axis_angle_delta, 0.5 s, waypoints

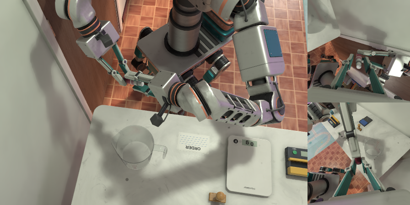R 539 258 342, -14 56 -82, 97 26 1, 20. L 528 299 361, 21 -79 -57, 15 -55 82, 40. Camera 742 663 1146, -25 -32 -91, -80 60 1

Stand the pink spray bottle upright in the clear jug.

right position: 0.0 0.0 0.0; rotation: 0.31 0.74 -0.59 0.2; gripper: 4.5
left rotation: -0.35 0.40 -0.85 0.1; gripper: 1.6
